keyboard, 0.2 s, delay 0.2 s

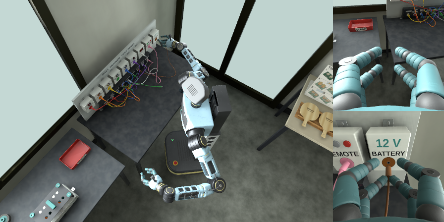R -9 1521 1470, -80 25 54, 56 0 83, 28, tips 19 -23 131, 19 22 131, -19 8 131, -19 -9 131. L -93 1477 308, -65 42 63, 69 0 72, 21, tips 19 19 131, 19 -19 131, -19 -19 131, -19 19 131. Base. Camera 1731, 2 89 45, 100 -3 0

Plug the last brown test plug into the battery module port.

R> a2 w1
